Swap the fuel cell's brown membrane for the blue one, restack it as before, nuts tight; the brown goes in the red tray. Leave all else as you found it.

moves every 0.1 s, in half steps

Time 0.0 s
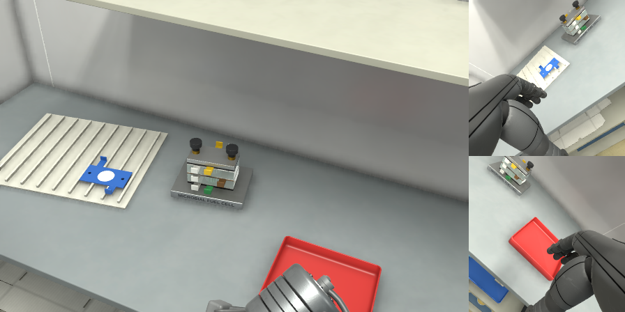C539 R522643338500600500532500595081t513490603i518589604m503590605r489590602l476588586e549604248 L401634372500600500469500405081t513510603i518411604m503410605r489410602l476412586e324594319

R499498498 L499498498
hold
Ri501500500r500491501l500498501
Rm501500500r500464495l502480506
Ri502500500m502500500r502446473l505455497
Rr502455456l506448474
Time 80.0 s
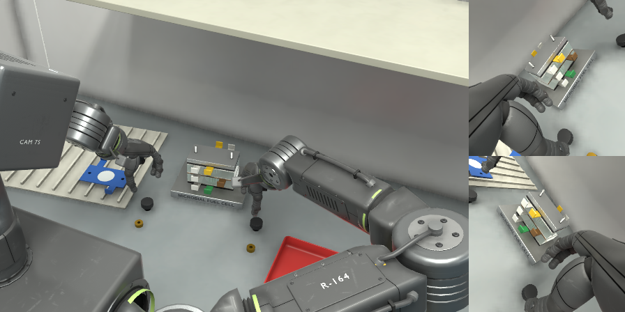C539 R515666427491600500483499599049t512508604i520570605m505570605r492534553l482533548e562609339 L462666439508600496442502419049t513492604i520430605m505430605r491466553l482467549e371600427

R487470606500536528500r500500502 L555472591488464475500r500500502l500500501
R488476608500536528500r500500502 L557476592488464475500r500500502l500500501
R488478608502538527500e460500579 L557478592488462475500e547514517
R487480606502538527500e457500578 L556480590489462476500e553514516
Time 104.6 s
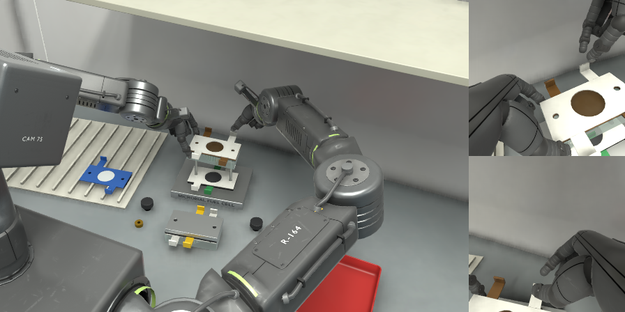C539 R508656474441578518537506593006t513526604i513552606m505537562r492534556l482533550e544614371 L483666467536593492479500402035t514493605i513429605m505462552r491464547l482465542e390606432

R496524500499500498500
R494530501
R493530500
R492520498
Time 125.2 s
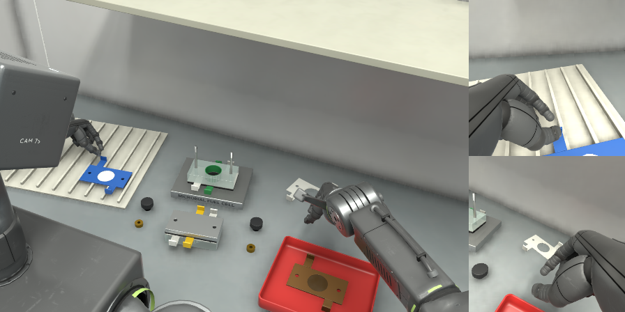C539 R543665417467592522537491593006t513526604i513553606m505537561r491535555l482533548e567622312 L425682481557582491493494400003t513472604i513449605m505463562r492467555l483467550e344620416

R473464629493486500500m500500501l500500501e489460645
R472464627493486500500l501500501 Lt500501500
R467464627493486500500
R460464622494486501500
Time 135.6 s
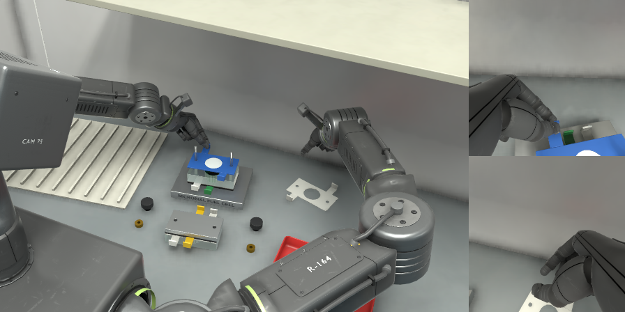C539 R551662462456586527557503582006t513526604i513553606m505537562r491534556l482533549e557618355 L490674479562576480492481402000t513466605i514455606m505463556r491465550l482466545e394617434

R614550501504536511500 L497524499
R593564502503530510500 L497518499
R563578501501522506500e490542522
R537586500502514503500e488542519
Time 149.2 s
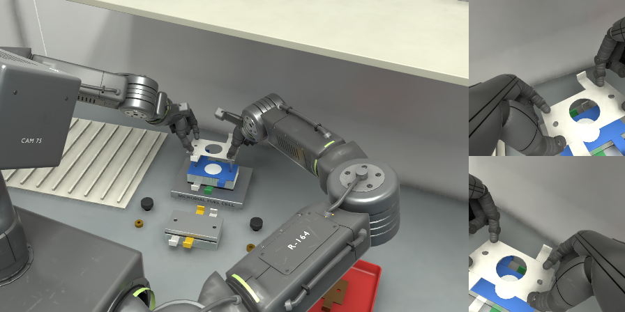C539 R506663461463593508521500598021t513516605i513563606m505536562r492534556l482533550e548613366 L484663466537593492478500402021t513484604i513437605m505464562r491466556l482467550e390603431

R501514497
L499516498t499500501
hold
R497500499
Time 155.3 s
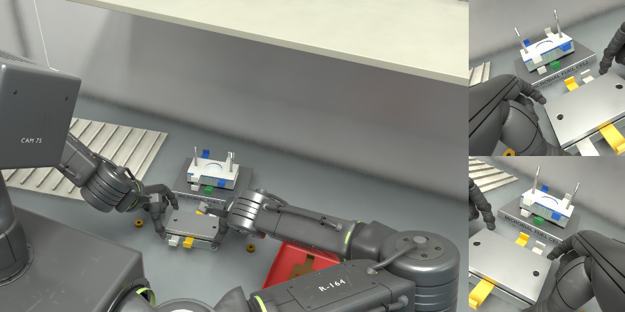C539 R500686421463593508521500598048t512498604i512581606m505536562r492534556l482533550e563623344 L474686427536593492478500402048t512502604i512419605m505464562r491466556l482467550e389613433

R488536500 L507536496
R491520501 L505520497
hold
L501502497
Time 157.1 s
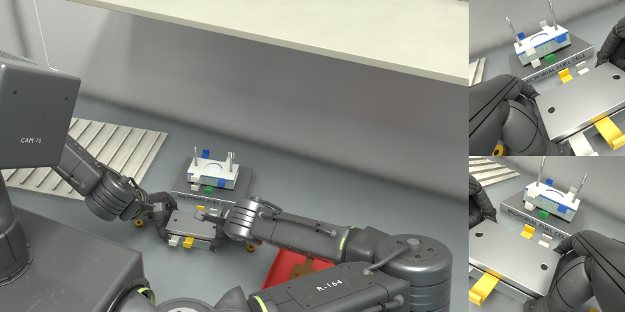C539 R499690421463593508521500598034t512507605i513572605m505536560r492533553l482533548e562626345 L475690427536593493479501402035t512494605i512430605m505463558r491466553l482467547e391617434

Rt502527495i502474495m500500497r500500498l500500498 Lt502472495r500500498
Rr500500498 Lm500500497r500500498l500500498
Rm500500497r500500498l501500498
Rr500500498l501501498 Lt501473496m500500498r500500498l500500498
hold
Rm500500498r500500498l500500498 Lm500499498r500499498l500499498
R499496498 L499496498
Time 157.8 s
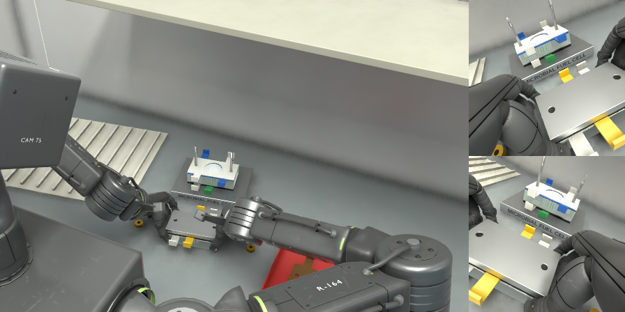C539 R499690421463593508521500598034t512507604i513572605m505536555r492533549l483534544e562626345 L475690427536593493479501402035t513494605i513430605m505463554r492466549l482466544e391617434

R499488498 L497488499
R499472498m500501498r499501499l500501499 L497472499
R500448500 L498448501r500499499e492462493
R499424503e500450496 L499426503e485446490
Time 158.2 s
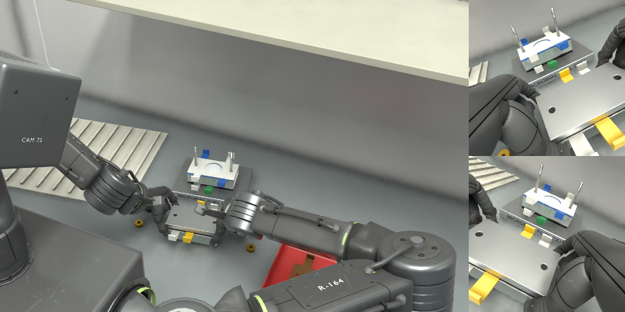C539 R499685422463593508521500598034t513507605i513572605m505537553r491534548l482534543e562624345 L475685427536593493479501402035t512494605i513430605m505462553r492465548l482466543e390614434

R501406506 L501406506e480434486
R502394511r500501499l500501499 L502394511e474432483
R502392520 L503392521e472434479
R506398534 L506398534e472442479
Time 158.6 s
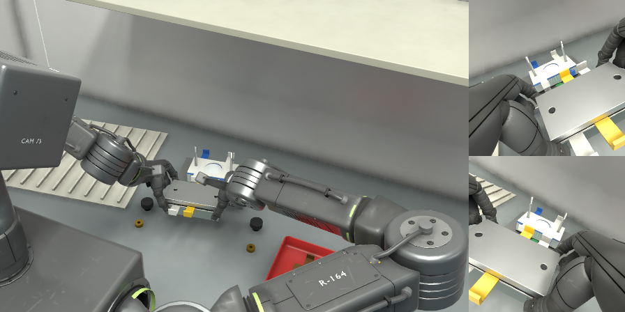C539 R499668424464593508521500598034t513507605i513572605m505537553r492535547l482535543e562614343 L475668430536593493479501402035t512494605i513430605m505462553r492465548l482466543e387603431

R511418556 L510416557r500499499l500499500e477458483
R514438577 L514438577e485476490
R519462593 L519462593e496494498
R522480603 L522482603e506508503
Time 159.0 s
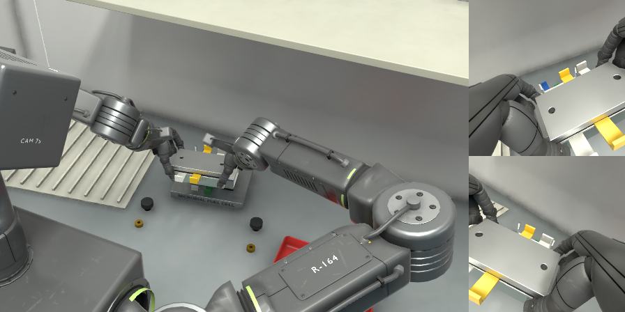C539 R502658437463593508521500598034t513507605i513572605m505537553r492535547l482535542e558607349 L478659443536593492479500402035t512494605i513430605m505462553r492464547l482465543e384598429

R521492605 L521492605e516514507
R521496605 L521496605e521518509
R519498593502502499500 L519498593e524520509
R517502578 L515500579e523518508
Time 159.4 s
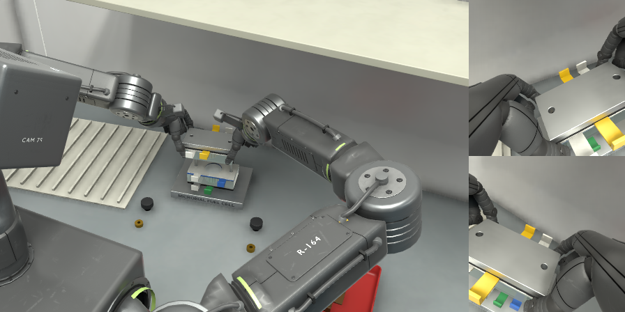C539 R506658454463593507521500598034t513507605i513572605m505537553r492535547l482535542e552608360 L482658460536593492479500402035t512494605i513430605m505462553r492464547l482465543e387600430

R512506558 L511506559e523518508
R509512539 L507510540502500499500e519512505
R505510520t500526496r500501500 L503510521e512512505
R502504508 Lt502472496e509510504
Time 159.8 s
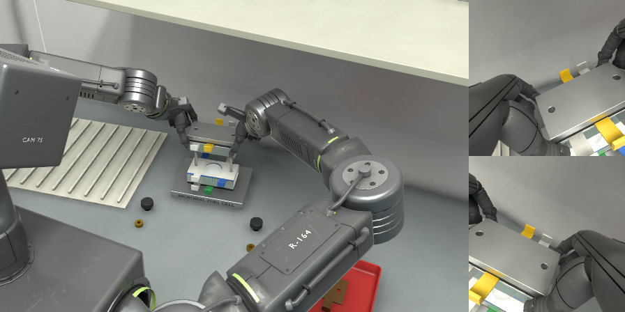C539 R507660461464593508521500598035t513507605i513572605m505537553r492535547l482535542e549610365 L483660467536593492478500402035t512494605i513430605m505462553r492464547l482465543e389602431

hold
R499498498 L499498498
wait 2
R499504498 L499502498
R499508498501498502500 L498506497503500501500
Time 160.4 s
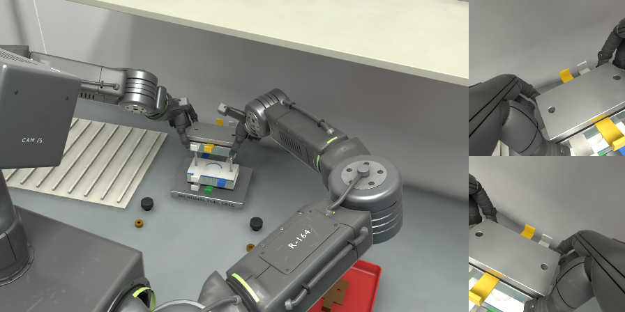C539 R508660462464593508522500598035t512507605i513571605m505537553r492536547l482535542e548611366 L483660467536593492479500402035t512494605i513430605m505462553r492464547l482465543e389603431

R498512497 L498510497
R500512496 L498512497
R500512496 L499512498
R499512498 L499512498
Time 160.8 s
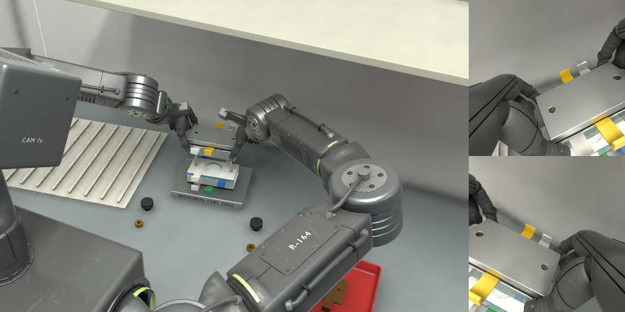C539 R508662462463592509521500598035t512507605i513571605m505537553r492536547l482535542e549612366 L483662467536593493479501402036t512494605i513430605m505462553r492464547l482465543e390604431

R499508498 L499508498
hold
hold
hold
hold
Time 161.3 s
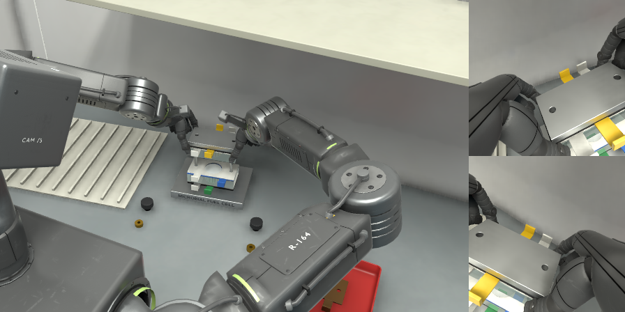C539 R508664462463592508521500598035t512507605i513571605m505537553r492536547l482535542e549613366 L483664467536593493479501402036t513494605i513430605m505462553r492464547l482465543e390605432

Lt503472496
R498496497
R497496495
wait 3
R498502497 L497502499
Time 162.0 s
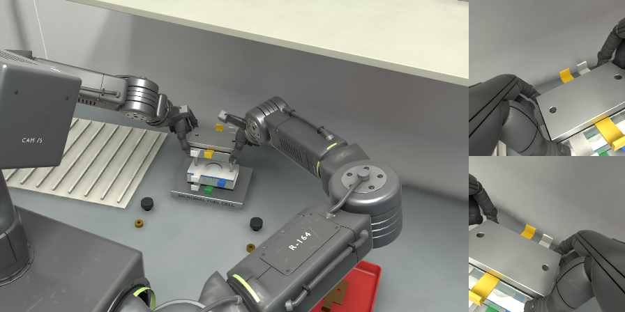C539 R507664461463592509521500598035t512507605i512571605m505537553r492536547l482535542e549613366 L483664467536593493478501402036t513494605i513430605m505462553r492464547l482465543e390605432

R498508497 L497506499498500501500
R498512497 L497512499
R498514497 L499514498
R499514498500500500500 L499514498
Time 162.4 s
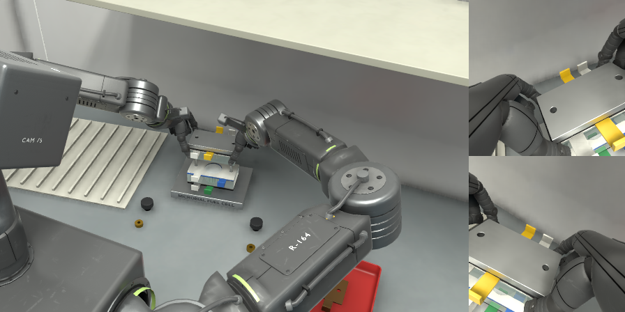C539 R507666461463592508521500598035t512507605i512572605m505537553r492536547l482535542e549614366 L483666467536593492478500402036t513495605i513430605m505462553r492464547l482465543e390606432

R498514497 L498514497
hold
L498504497
hold
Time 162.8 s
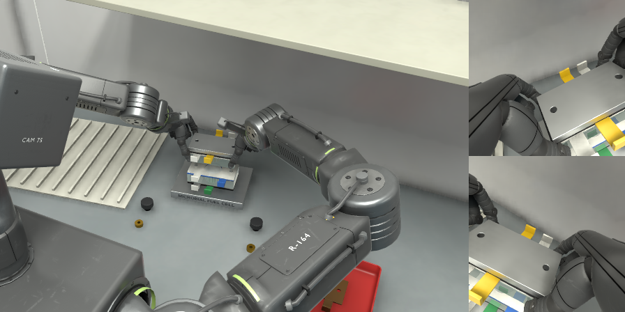C539 R507668461463592508521500598035t512507605i512572605m505537553r492536547l482535542e549615366 L483668467536593492478500402036t513494605i513430605m505462553r492464547l482465543e390607432

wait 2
L499498498t502479498i501520497
Lt501493500i500507500
Lt500501500i500499500
Lt500501500
Lt500501500i500498500
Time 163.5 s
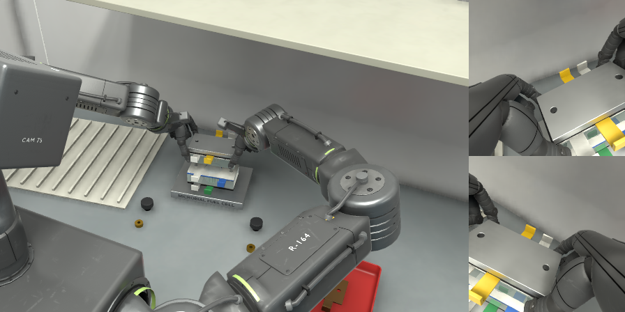C539 R507668461463592508521500598035t512507605i512572605m505537553r492536547l482535542e549615366 L483668467536593492478500402039t512497605i513428605m505462553r492464547l482465543e390607432

L498496497t500502500i500498500
L498482497t500504500i500495500m500500501r500501501l500501501e501488497
L495466496499500498500t500503500m500501505l500500502e497480495
L500450496t501500500m500500505r500502505l500501503
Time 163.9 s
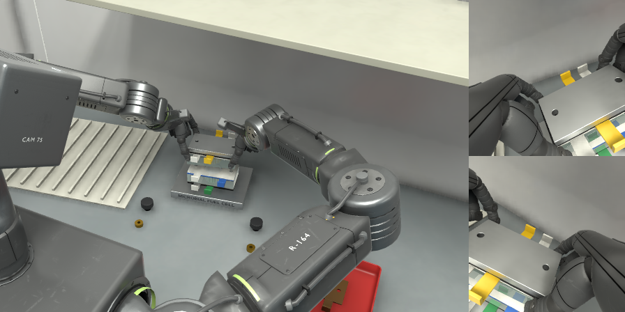C539 R507668461463592508521500598035t512507605i512572605m505537553r492536547l482535542e549615366 L483666467536593492478500402044t512500605i513424605m505463554r492465548l481465544e390605432

L503446494m500500505r500501504l501502505
L512452493t500498500m500500505
L518466492r500500502l500500502
L517480493r500500502l500500501
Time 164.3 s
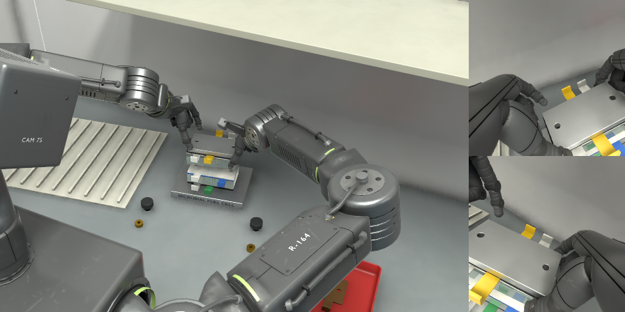C539 R507668461463592508521500598035t512507605i512572605m505537553r492536547l482535542e549615366 L485658466536593492478500402043t513498605i513423605m505463561r492466552l482467548e391602431

Lm500500501l500500502
Lm500500501r500500502l500500501
Ll500500501
Lr500500502
hold
Lt500495500i500505500
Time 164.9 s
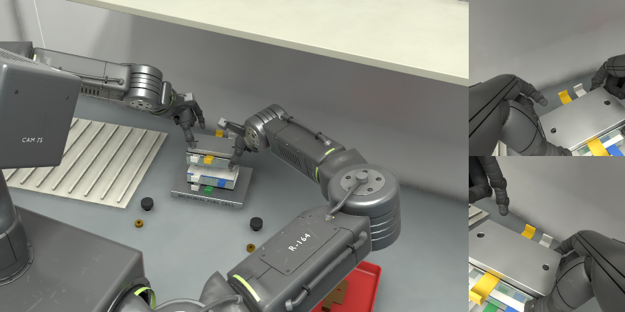C539 R507668461463592508521500598035t512507605i512572605m505537553r492536547l482535542e549615366 L486657466536593492478500402043t513498605i513423605m505463562r492466555l482467550e392601431

L499500498t500489500i500511500
L499502498t500489500i500512500
L499504498t500498500i500502500
L498504497t501488499i501512499m500500499r500500499
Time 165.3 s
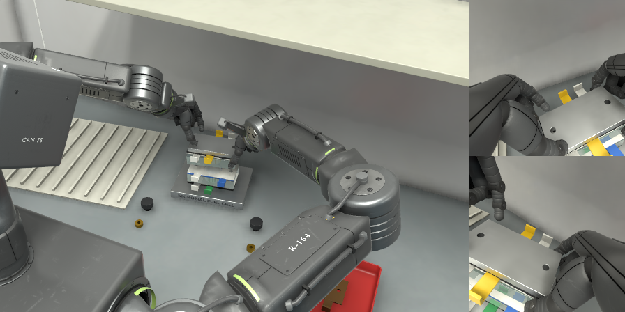C539 R507668461463592508521500598035t512507605i512572605m505537553r492536547l482535542e549615366 L486657466536593492478500402029t513489605i513433606m505463562r492466555l482467550e392602431

L498504497t500501500i500502500m499500500r500501500
L498504497t500497500i500503500
L499504498t500501500i499498500m500500501
L499506498
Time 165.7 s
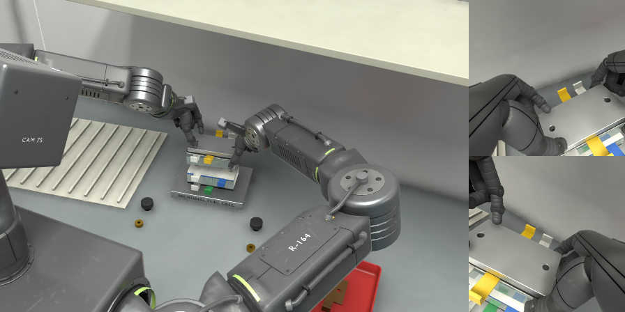C539 R507668461463592508521500598035t512507605i512572605m505537553r492536547l482535542e549615366 L486659466536593492478500402023t513486605i513437605m505463562r492467555l482467550e392602431

L499510498t500499500r500499500
R499498498 L499510498
R499502498 L499510498
R499504498 L499512498
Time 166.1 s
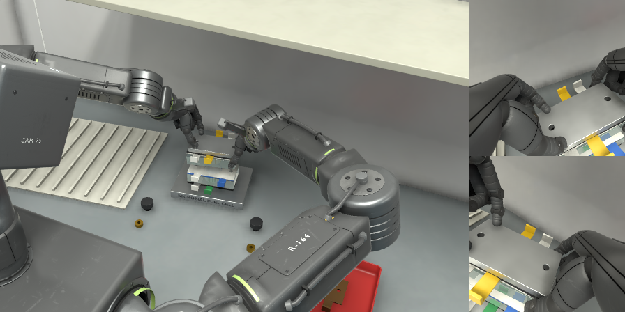C539 R507668461463592509521500598035t512507605i512572605m505537553r492536547l482535542e549615366 L486659466537593492478500402023t513485604i513437605m505463563r492466555l482467550e392603431

R499506498 L499514498
R499506498 L499516498
R499506498 L499516498
R499504498 L498516497t498499500i499499500
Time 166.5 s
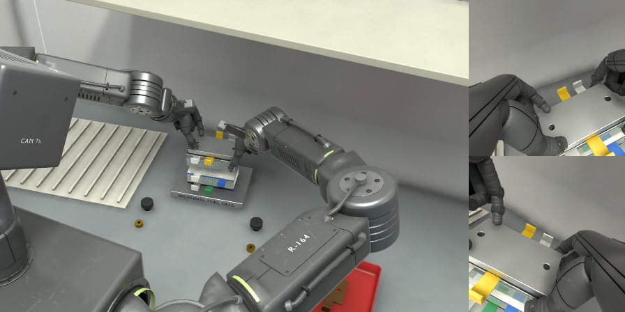C539 R507669461463592509521500598035t512507605i512572605m505537553r492536547l482535542e549615367 L486660466537593492478500402023t514485604i513437605m505463563r492466555l482467550e392603431

hold
hold
hold
R499508498 L500520500
R499516498 L499530498i499500501e508510502
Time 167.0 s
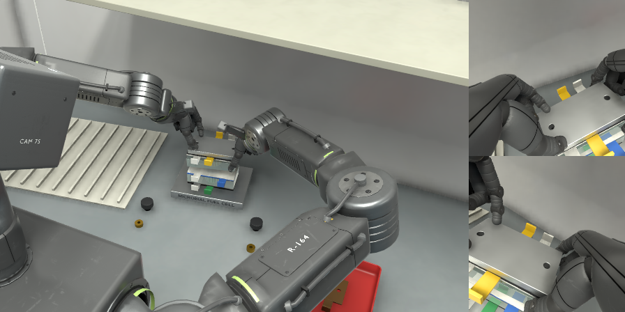C539 R507670461463592509521500598034t512507605i512572605m505537553r492536547l482535542e549616367 L486661466537593492478501402023t514485604i513436605m505463563r492466555l482467550e392604431

R499522498 L499538498t497500500e509514504
R499524498 L499546498498500501500e510520506
R500522500 L500548500e510520506
Li498501500
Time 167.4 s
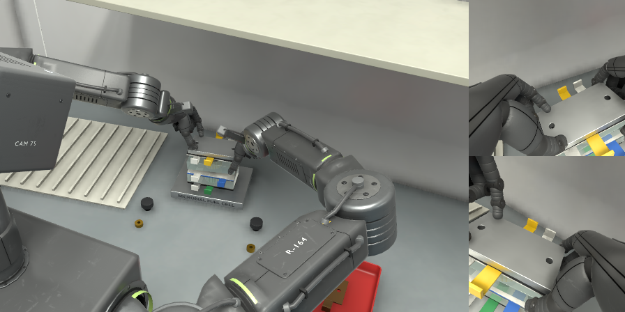C539 R507672461463592509521499598034t512509605i512573605m505537553r492536547l482535542e548617367 L486661466538592493478502402022t514484604i514436606m505463563r492466555l482467550e392604431

Lt495501501
hold
Lt496500501i498503500
Lt498491499i499510498m500500498r500500499l501500499
R498506501 L503542501t500483497i501518496m500500497r500500497l501500498
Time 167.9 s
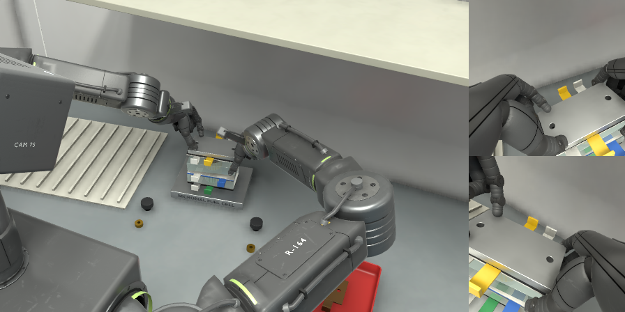C539 R507673461463592509521499598034t512509605i512573605m505537553r492536547l482535542e548618367 L486661466538592493478502403022t515484604i514436605m505463562r492466555l482467549e392604431

R500498500 L502530499t500480495i501521495
R500490500 L503518498t499481495m500500497l500500498
R500486500 L503506501t498488498i500506499m500500497r500500498l500500498
R499482498 L502496499t497500501i499492504r500500498
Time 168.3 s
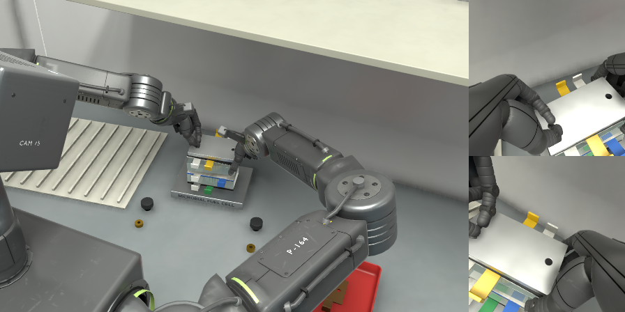C539 R507672461463592508521500598034t512508605i512573605m505537553r492536547l482535542e548618367 L486662466537593491478500402000t516472602i515457600m505463558r492466552l482467547e392604431

L498494501t497504502i498487505m500500497r500500498l500500498
Lt498506501i498486504r500500498
L495498499t498507501i498485504m500500498l500499498
L492500498t499506501r499499499l500499499
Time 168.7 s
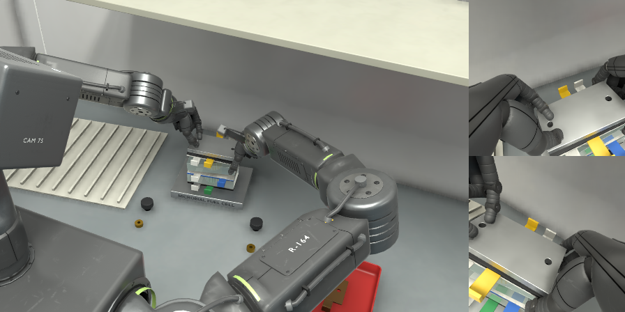C539 R507672461463592508521500598034t511508605i512572605m505537553r492536547l482535542e549617367 L486661466537593492478500402008t514477603i514448603m505463556r492466550l482466545e392603431

L492502498t499506501i499490502m500500501r499499500l500500501
L492504498i499492502m500500502r500499502
L493504500m500500503r500500502l500501502
L493504500t499504500i499494501m500500503r500500502l500500502
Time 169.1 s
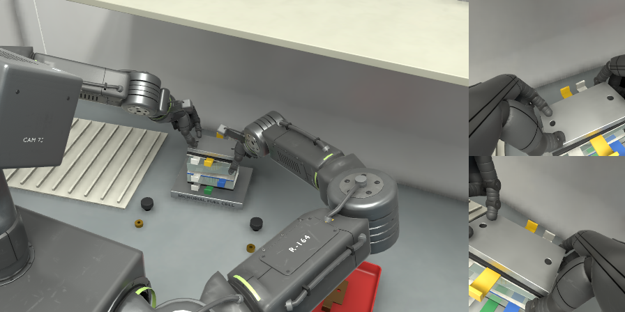C539 R507672461463592508521500598034t511508605i512572605m505537553r492536547l482535542e549617367 L485661467537593492478500402014t514480604i514443605m505463558r492465551l482467546e391603431

Lr500501502
Lm500500502l501500502
hold
Lt498502501r500500501
Lm500500501
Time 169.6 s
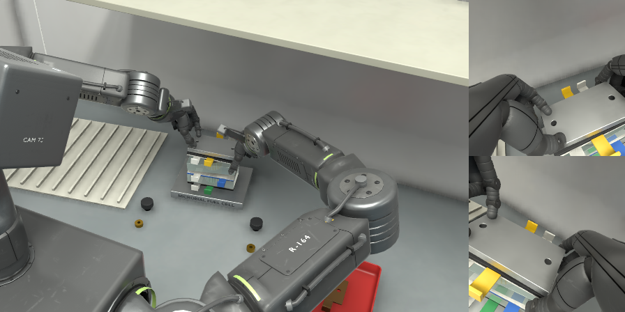C539 R507672461463592508521500598034t511508605i512572605m505537553r492536547l482535542e549617367 L485661467537593492478500402017t515481604i513441605m505463560r492466553l482467548e391603431

Li499496501
R501492497 L498496497t498507501i499493501m500500501r500500501
R501494497 L498490497t498514501i499485501m500500501l500500501
R499496498 L499488498t498518500i499481500m500500502r500500502
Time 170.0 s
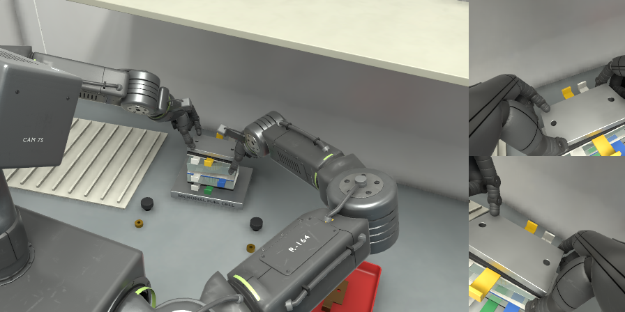C539 R507672462463592508521500598035t511507605i512572605m505537553r492536547l482535542e549617367 L485660467536593492478500402030t513490605i512431606m505463561r492466554l482467549e390603431

R500496496t503526495i503473496 L499490498500502500500t499514500
L499494498500504500500t500508499r500500501
L500496500
R498496497 L502498499500504500500
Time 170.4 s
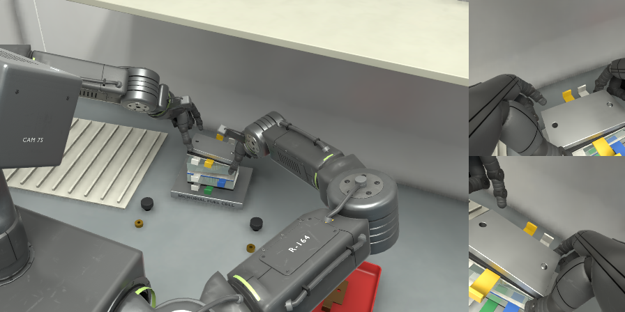C539 R507672461463592508521500598034t512507605i512572605m505537553r492536547l482535542e549617367 L485659467536593491477500403046t513500604i512421605m505463563r492466556l482467550e390603431

L502498499t500501500
L502498499500504500500
hold
L500498500500504500500
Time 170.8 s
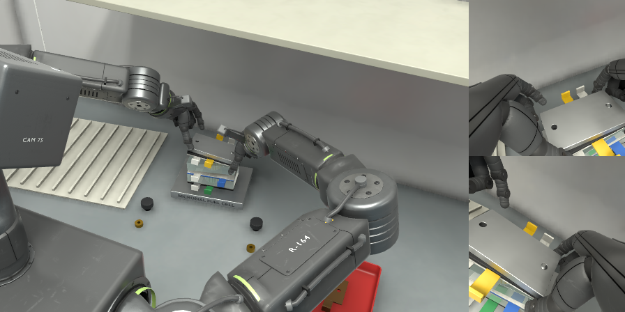C539 R507672461463592508521500598034t511508605i512572605m505537553r492536547l482535542e549617367 L485659467536593490475500403047t513501604i512421605m505463563r492466556l482467550e391603431

hold
L500498500502504499500
hold
L499504498
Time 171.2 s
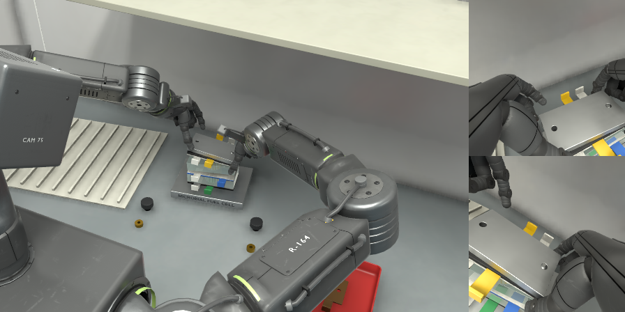C539 R507672461463592508521500598034t512508605i512572605m505537553r492536547l482535542e549617367 L486659468536593490473500404047t513501604i512421605m505463563r492466556l482467550e391603431

L499510498
L499514498
L498516497e508506502
L498516497e507502500
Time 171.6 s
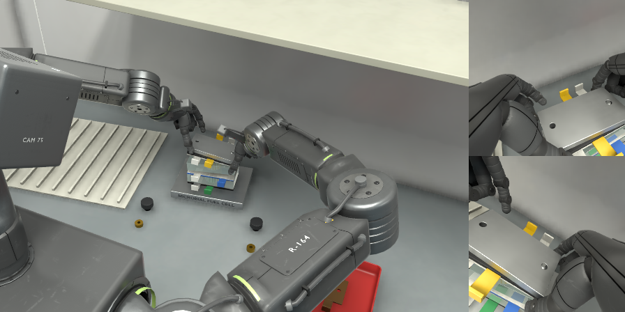C539 R507672461463592508521500598034t512508605i512572605m505537553r492536547l482535542e549617367 L486662468536593490473500404047t513501604i512421605m505463563r492466556l482467550e391604431

L498514497e508506502
hold
hold
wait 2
Lt500495500i500506500
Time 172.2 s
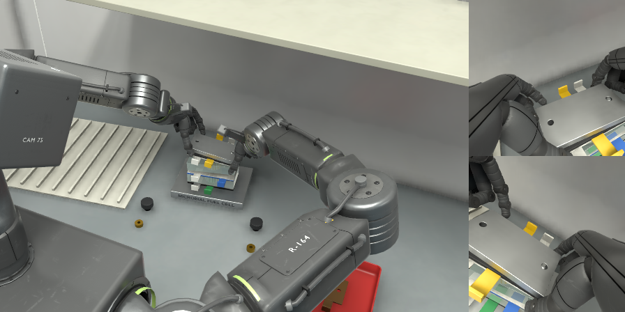C539 R507672461463592508521500598034t512508604i512572605m505537553r492536547l482535542e549617367 L486663468536593490473500404047t513501604i512421605m505463563r492466556l482467550e391605432

hold
Li500506500
Lt500496500i500506500
Lt500496500i500506500
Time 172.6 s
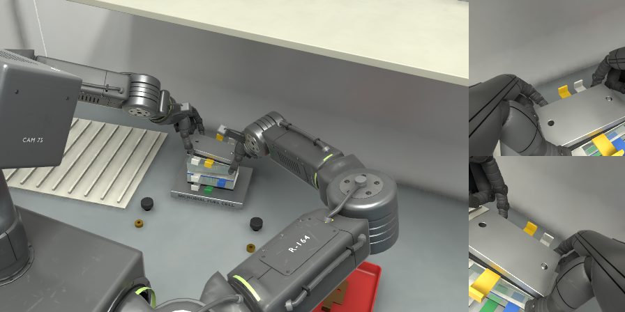C539 R507672461463592508521500598034t512508604i512572605m505537553r492536547l482535542e549617367 L486663468536593490473500404039t513496604i512427605m505463563r492466556l482467550e391605432

Lt500496500i500501500
Lt500490500i501511500m500500499r500500499
Lt501478498i502522497m500500497r500500497l500500498
L498498497500498500500t502469495i503532493
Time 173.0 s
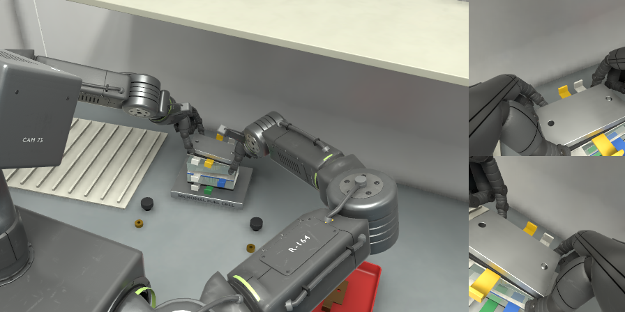C539 R507672461463592508521500598034t512508604i512572605m505537553r492536547l482535542e549617367 L486663468536593490473500404036t512495604i512429605m505463562r492466555l482467549e391605432

L497498495500496500500m500500497
L496498493500494500500t502468494i504532492m500500497r500500498l501500498
L498498492500494500500i505531493r500500498
L498498492500494500500m500500497r500500498l501500498
